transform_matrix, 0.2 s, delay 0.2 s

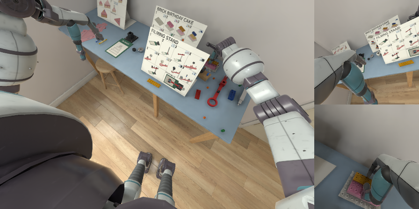R 955 -195 33, 5 7 -100, 94 -35 2, 12, tips 25 35 133, 26 80 135, 9 55 78. L 493 449 344, 0 0 -100, -100 0 0, 119, tips 21 14 152, 30 -130 154, 6 -130 154. Base. Camera 162 19 679, 39 13 -91, 31 -95 0
right matrix: 0.346 0.937 0.051 0.955 0.934 -0.349 0.071 -0.195 0.084 0.023 -0.996 0.033; gripper: 0.012; thumb: 0.025 0.035 0.133; index: 0.026 0.080 0.135; middle: 0.009 0.055 0.078
left matrix: 0.000 -1.000 -0.001 0.493 -1.000 0.000 0.000 0.449 0.000 0.001 -1.000 0.344; gripper: 0.119; thumb: 0.021 0.014 0.152; index: 0.030 -0.130 0.154; middle: 0.006 -0.130 0.154
base: 0.000 0.000 0.000

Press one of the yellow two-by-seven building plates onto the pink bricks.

right matrix: 0.347 0.937 0.039 0.952 0.934 -0.349 0.077 -0.202 0.085 0.010 -0.996 0.042; middle: 0.009 0.054 0.085
left matrix: 0.000 -1.000 -0.002 0.493 -1.000 0.000 -0.001 0.449 0.001 0.002 -1.000 0.344
